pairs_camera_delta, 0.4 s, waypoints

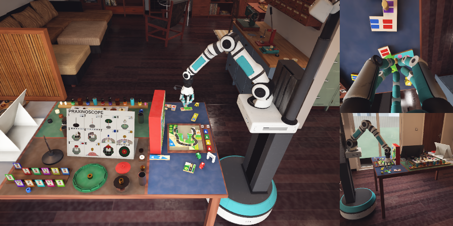R 133 -91 1849, -2 80 60, 90 -25 36, 23, tips 0 -20 146, 18 -6 146, 11 15 146, -12 16 147, -18 -6 146. Base. Camera 1880, 2 -80 -60

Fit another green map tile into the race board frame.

position x=+0 y=+22 z=+15 thumb thumb_x=+0 thumb_y=+1 thumb_z=+0 index index_x=+0 index_y=+0 index_z=+0 middle middle_x=+0 middle_y=+0 middle_z=+0 ring ring_x=+1 ring_y=-1 ring_z=+0 little little_x=+0 little_y=+0 little_z=+0 | base forward=+0 left=+0 turn_left=+0.0
